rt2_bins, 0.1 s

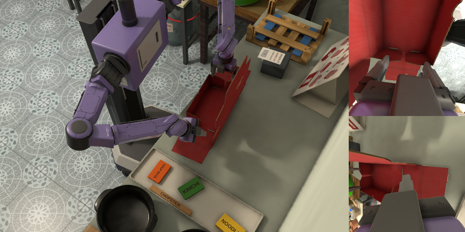R 468 -213 94, 36 50 -79, 21 -87 -45, 0. L 432 110 89, -1 0 -100, -100 5 1, 93. Base. Camera 778 -924 1387, -29 48 -83, 89 45 -6

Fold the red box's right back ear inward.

0 143 127 128 136 134 120 255 128 128 128 128 128 128 0 128 128 128
